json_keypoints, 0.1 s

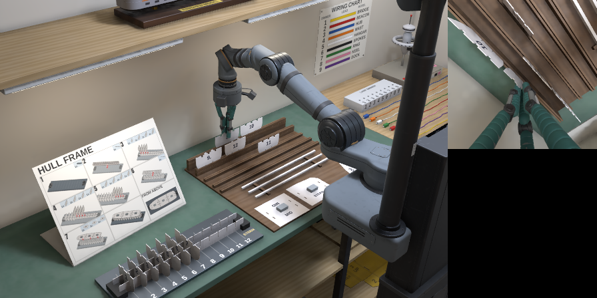R 720 23 89, 1 0 -100, -100 -1 -1, 6. Base. Camera -621 1197 1125, 64 -56 -53, -65 -76 1
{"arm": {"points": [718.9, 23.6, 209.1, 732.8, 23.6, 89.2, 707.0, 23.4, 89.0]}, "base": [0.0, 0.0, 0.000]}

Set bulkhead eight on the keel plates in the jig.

{"arm": {"points": [720.0, 23.7, 218.6, 731.3, 23.7, 98.7, 711.3, 23.5, 98.5]}}
